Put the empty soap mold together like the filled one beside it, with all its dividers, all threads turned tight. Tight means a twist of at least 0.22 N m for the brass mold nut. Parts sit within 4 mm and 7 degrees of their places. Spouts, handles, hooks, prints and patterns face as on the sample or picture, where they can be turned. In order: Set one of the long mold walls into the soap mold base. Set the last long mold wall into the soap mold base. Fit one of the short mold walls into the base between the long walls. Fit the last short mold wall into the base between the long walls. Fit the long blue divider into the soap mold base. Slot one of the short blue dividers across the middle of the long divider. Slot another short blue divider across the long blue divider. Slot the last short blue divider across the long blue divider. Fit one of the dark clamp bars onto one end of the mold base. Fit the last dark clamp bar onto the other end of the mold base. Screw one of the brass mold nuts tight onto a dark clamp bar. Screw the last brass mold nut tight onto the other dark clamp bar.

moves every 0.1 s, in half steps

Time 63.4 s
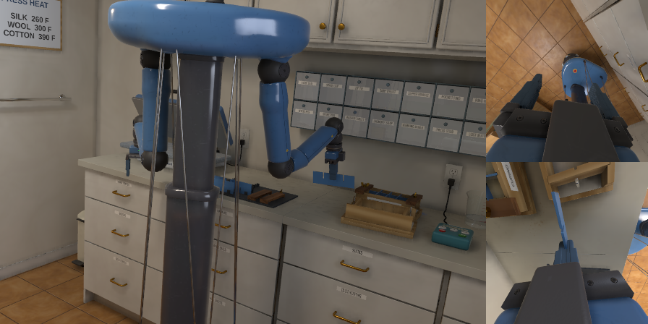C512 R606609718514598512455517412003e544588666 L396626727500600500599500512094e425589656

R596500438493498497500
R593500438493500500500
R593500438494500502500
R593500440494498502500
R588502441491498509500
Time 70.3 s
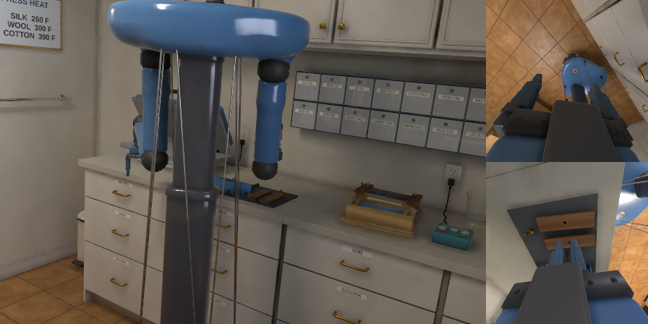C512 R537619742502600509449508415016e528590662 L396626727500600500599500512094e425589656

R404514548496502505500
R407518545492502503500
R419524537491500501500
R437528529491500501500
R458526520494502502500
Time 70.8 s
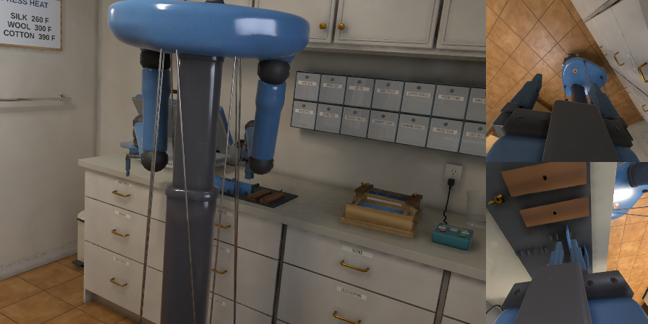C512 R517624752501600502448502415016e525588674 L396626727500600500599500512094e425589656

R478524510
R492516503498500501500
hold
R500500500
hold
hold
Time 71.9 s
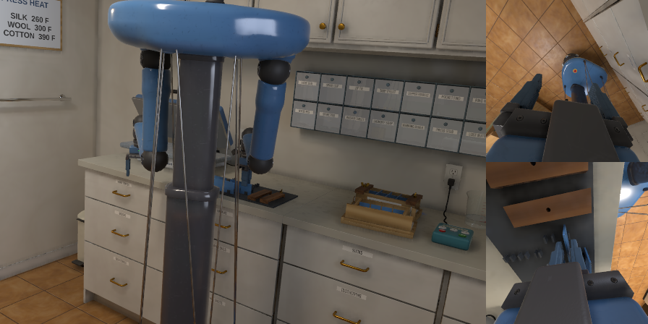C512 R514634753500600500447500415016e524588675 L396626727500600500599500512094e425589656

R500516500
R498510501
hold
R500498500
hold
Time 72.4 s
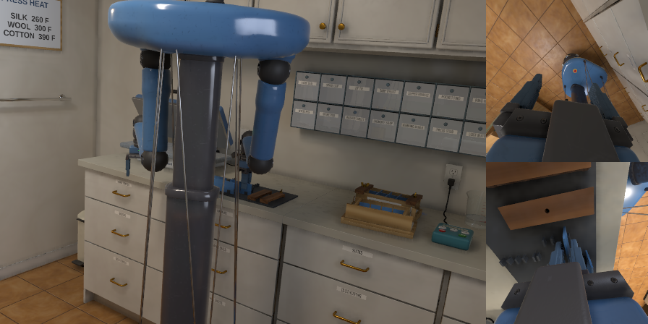C512 R514637753500600500447500415016e524588675 L396626727500600500599500512094e425589656

hold
hold
R500500500500500500484
hold
hold
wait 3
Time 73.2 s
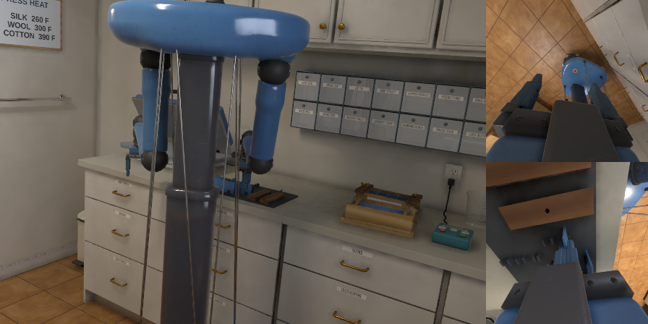C512 R514637753500600500447500415004e524588675 L396626727500600500599500512094e425589656

R500492500
R500480500
R502466499
R503456498500502500500
R516446501504508499500
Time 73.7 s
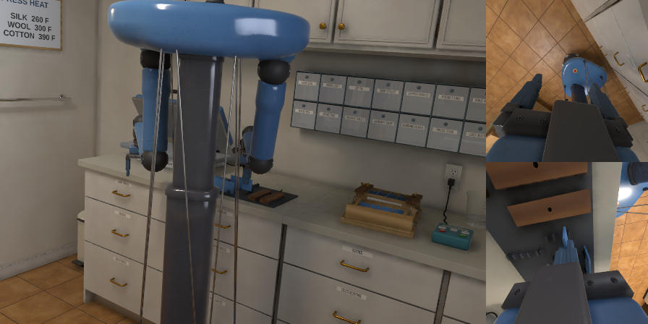C512 R514630753500600500447500415003e524587675 L396626727500600500599500512094e425589656

R537436504511514502500
R562440501514520502500
R585454499510524500500
R599470499506526498500
R607482499503526498500
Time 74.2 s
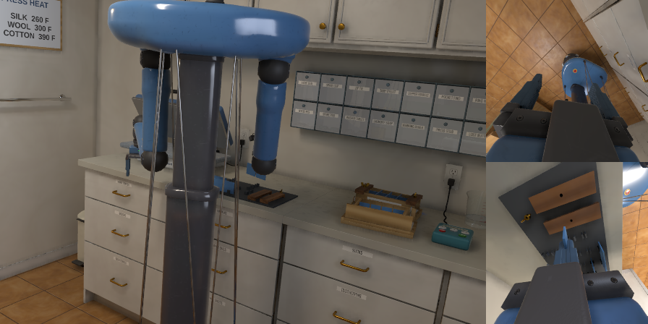C512 R530617753500600509433507426003e528588674 L396626727500600500599500512094e425589656

R607490499500526497500
R605496497499526498500
R606500494499526498500
R608500491499526498500
R608500488497526500500
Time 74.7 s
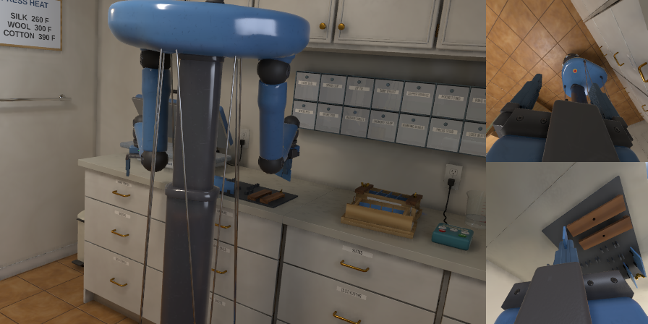C512 R562615752503600509415507447003e535587677 L396626727500600500599500512094e425589656

R606500484497526500500
R603500480497526500500
R601500473498526501500
R600498469497526502500
R600498462496526501500
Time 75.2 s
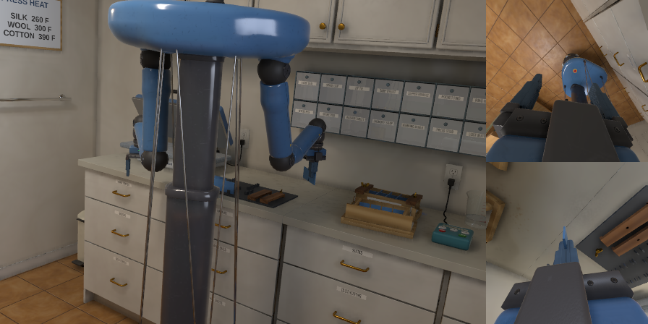C512 R591615746503600505405504470003e546584681 L396626727500600500599500512094e425589656

R598498456496526501500
R594500449497526502500
R588500444497526502500
R583498437497526502500
R577498429497526502500
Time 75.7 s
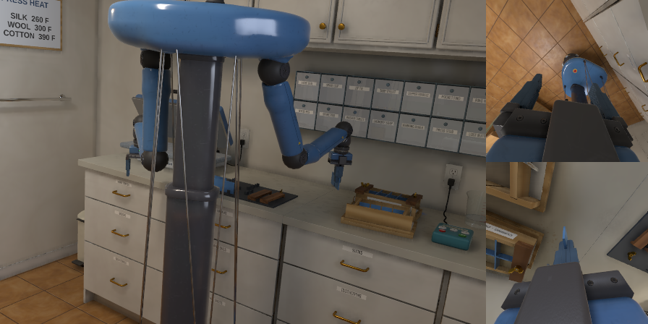C512 R617615731501600501400501494003e558580680 L397626727500600500599500512094e425589656

R572498421497526502500
R565500415498526501500
R559500413500526500500
R554498409499526498500
R551498409499526498500
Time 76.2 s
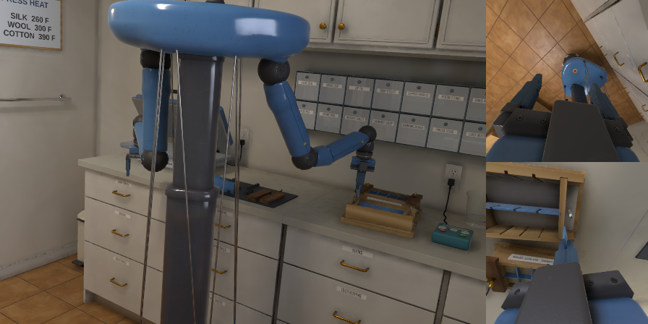C512 R634615707500600500402500520003e566579673 L397626727500600500599500512094e425589656

R549500410499524498500
R546502412500524500500
R543502421500522500500
R536500436497518500500
R526500453497512500500
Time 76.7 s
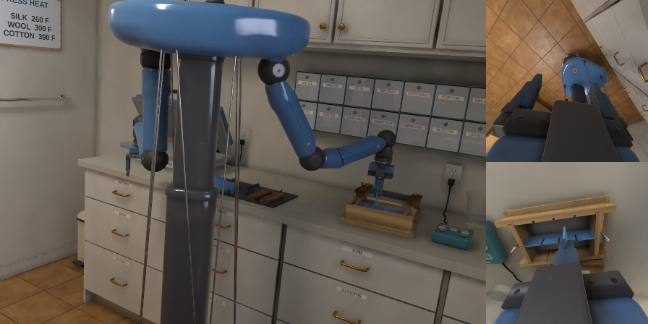C512 R646615685500600500408500540003e572577665 L397626727500600500599500512094e425589656

R515504470500506500500
R509502484500504500500
R503500493
hold
hold
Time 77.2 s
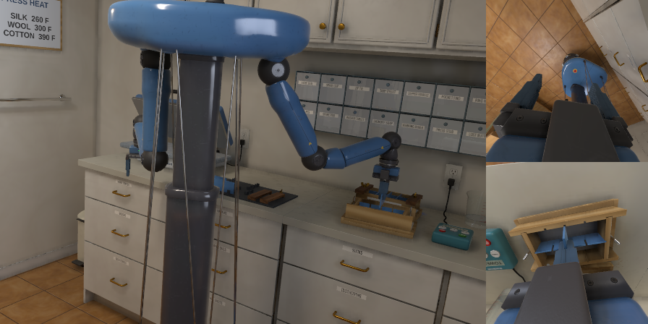C512 R649616680500600500410500543003e573577663 L396626727500600500599500512094e425589656

hold
R500504503
R500510503
R500512500
R500510500
R500510500
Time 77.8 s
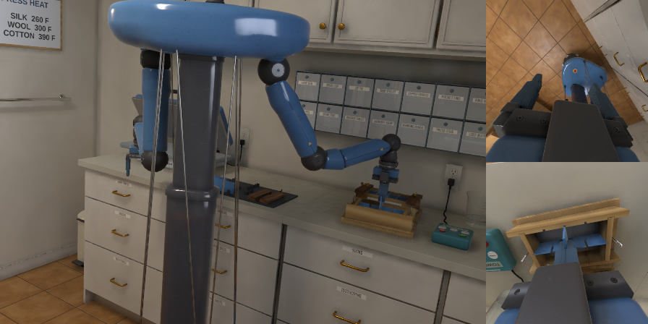C512 R649618681500600500410500543003e573577663 L397626727500600500599500512094e425589656

R500510500
hold
hold
hold
R499514498
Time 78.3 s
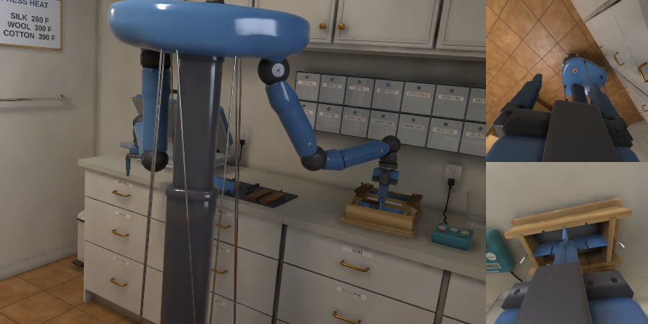C512 R649620681500600500410500543003e573577663 L396626727500600500599500512094e425589656

R499530498
R500536500
R500536500
R500532500
R500526500
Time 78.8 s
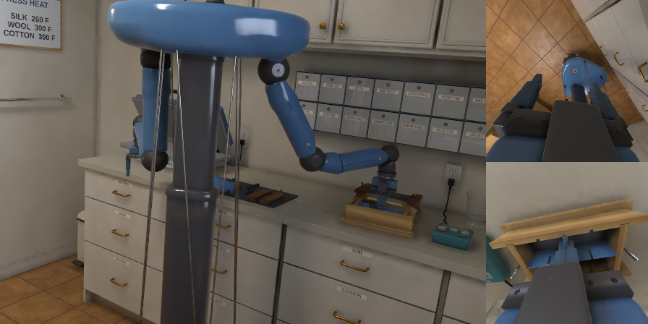C512 R649630680500600500410500543003e571578663 L397626727500600500599500512094e425589656

R500518500
R500512500
hold
hold
R500502500500500500513
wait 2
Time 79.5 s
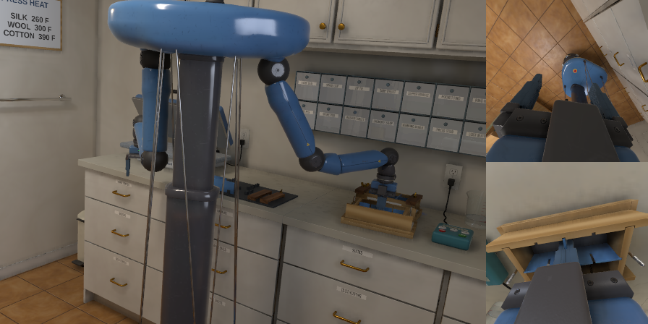C512 R649632680500600500410500543003e571578663 L396626727500600500599500512094e425589656

hold
hold
hold
R500496500
R500484500
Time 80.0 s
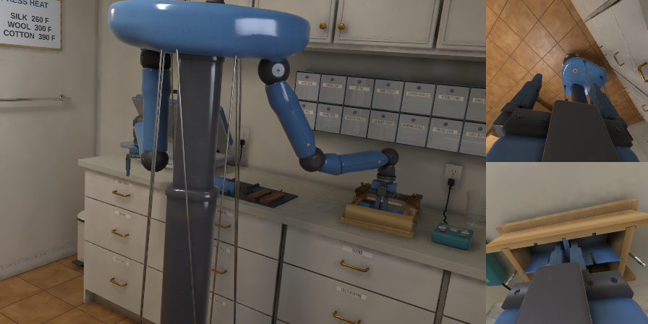C512 R649632681500600500410500543016e571578663 L397626727500600500599500512094e425589656

R497472500
R489462505502496499500
R475454513502490499500
R451456524500484497500
R426466534501480494500
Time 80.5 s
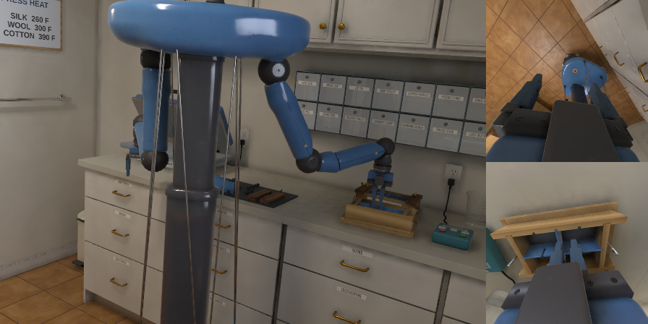C512 R643622683502600501407501537016e567580663 L397626727500600500599500512094e425589656

R412476542501476492500
R407486545503474493500
R404494545502474496500
R404498545502474496500
R404500547500474497500
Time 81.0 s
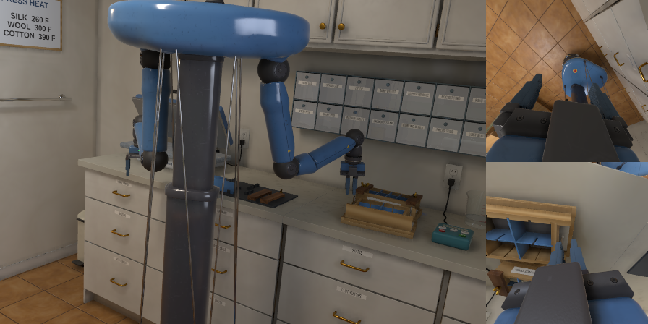C512 R618618696508600504401507514016e546588662 L396626727500600500599500512094e425589656

R404502547502476499500
R403502546503476500500
R403500546501474502500
R403500546501474502500
R403502546501474502500
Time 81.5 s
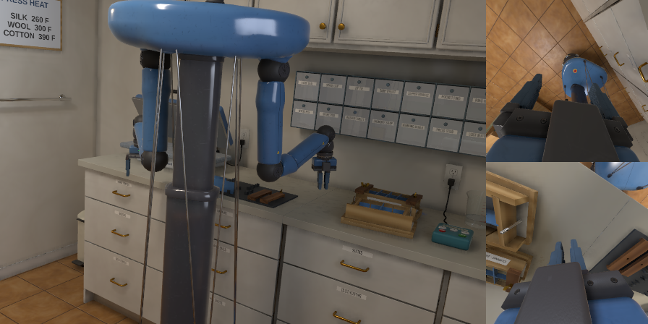C512 R591617708508600506401508490016e531590657 L396626727500600500599500512094e425589656

R403502546501474502500
R404502548501476502500
R404500548501476502500
R403500546502474503500
R403502546502474503500
